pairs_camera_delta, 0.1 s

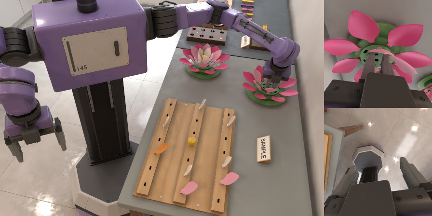R -304 105 753, -1 71 70, -94 24 -25, 94. L 440 -90 1212, 5 53 85, -97 -17 16, 17. Base. Camera 840, 1 -71 -70

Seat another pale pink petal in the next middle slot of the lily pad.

R: position x=+0 y=+0 z=+0 | L: position x=+0 y=-1 z=-1 rotation rx=-0.1 ry=+0.0 rz=+0.1 grip=-17 | base forward=+0 left=+0 turn_left=+0.0
